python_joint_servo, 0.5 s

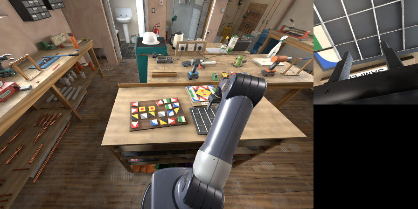R joints 29 52 61 0 66 -33, 562 -272 64, 1 0 -100, -7 100 0, 57. Torso joints 508. Base. Camera 22 152 674, 69 -1 -72, -1 -100 0
arm.servo_j([0.500, 0.916, 1.064, 0.006, 1.147, -0.574])
arm.gripper.move(0.057)
torso.move(0.508)
base.move(0.000, 0.000, 0.000)

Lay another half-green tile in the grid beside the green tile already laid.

arm.servo_j([0.286, 0.901, 1.075, 0.008, 1.154, -0.394])
arm.gripper.move(0.055)
